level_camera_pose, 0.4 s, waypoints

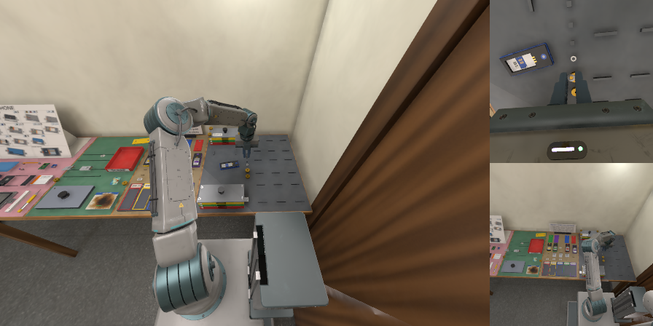R 9 610 619, 0 100 1, 100 0 2, 11. Base. Head -91 47. Camera 704, 0 74 68, 100 0 0
R502653405500600501600500502011 B500500500 E500500

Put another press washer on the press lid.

R498649372500600500600500502008
